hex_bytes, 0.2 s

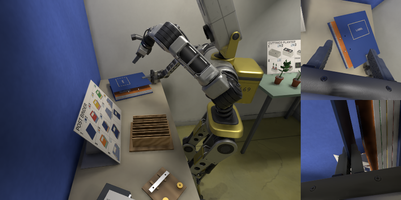R -72 668 1232, -93 1 -36, 1 100 0, 4. L -95 383 983, -53 75 39, 23 -31 92, 70. Base. Camera 1540, -1 59 81, 100 2 0

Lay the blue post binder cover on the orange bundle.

71A8267F080D8077F7FFF8008008008008008005DD800800800
